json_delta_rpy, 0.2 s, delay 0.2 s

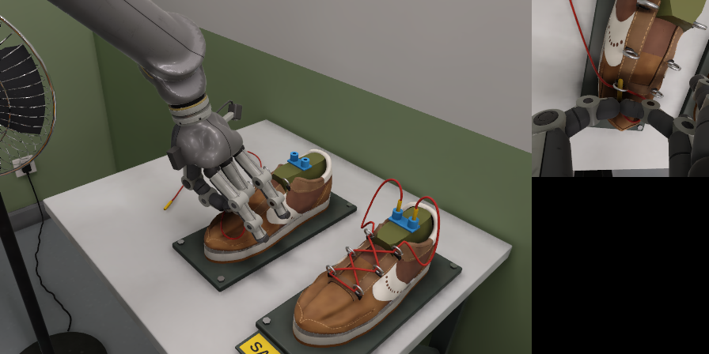R 570 -133 78, 13 -23 -96, -14 -97 21, 0, tips 0 -13 158, 30 96 176, 0 9 161, -30 96 176. Camera 36 -491 551, 74 40 -54, 48 -87 3

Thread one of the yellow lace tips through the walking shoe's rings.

{"arm": {"position": {"x": 2.4, "y": -0.4, "z": 0.1}, "rotation": {"roll": -0.1, "pitch": -0.2, "yaw": 0.2}}}
